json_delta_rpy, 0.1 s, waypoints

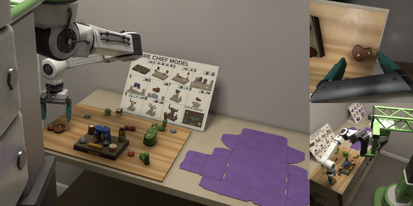R 725 107 912, 0 0 -100, 6 100 0, 94. Base. Camera -626 -253 1651, 90 -3 -43, 0 -100 7

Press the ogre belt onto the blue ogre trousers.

{"arm": {"position": {"x": 1.0, "y": 1.1, "z": -14.7}, "rotation": {"roll": 0.2, "pitch": -0.2, "yaw": 0.4}}, "base": {"forward": -0.2, "left": 0.3, "turn_left": 0.0}}
